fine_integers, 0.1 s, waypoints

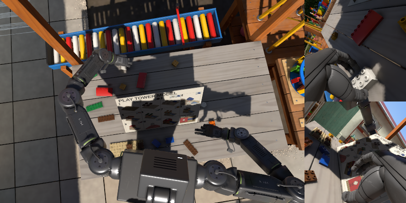R 244 -225 852, 4 49 -87, 7 87 49, 42, tips 13 12 104, 20 67 105, 5 67 105, -9 34 55, -18 33 50. L 597 246 788, 21 1 -98, -2 100 0, 40, tips 13 -13 104, 20 -65 105, 5 -66 105, -9 -34 56, -18 -33 50. Base. Camera 192 45 1933, 17 1 -98, 11 -99 1
24361,-22469,85150,1255,30164,7927,4228,1268,1187,10438,1987,6663,10535,517,6688,10477,-853,3373,5543,-1765,3302,4995,59670,24593,78825,-292,29295,104,3965,1268,-1339,10444,2001,-6532,10534,494,-6595,10491,-864,-3394,5552,-1819,-3263,4980,0,0,0

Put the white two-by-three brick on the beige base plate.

24323,-22522,85171,1289,30193,7828,4340,1276,1206,10438,1910,6640,10532,514,6689,10475,-835,3388,5386,-1739,3304,5011,59663,24672,78104,-327,29344,-15,3127,1265,-1735,10442,2001,-6027,10534,494,-6186,10491,-881,-3372,5403,-1755,-3343,4839,32,48,-5
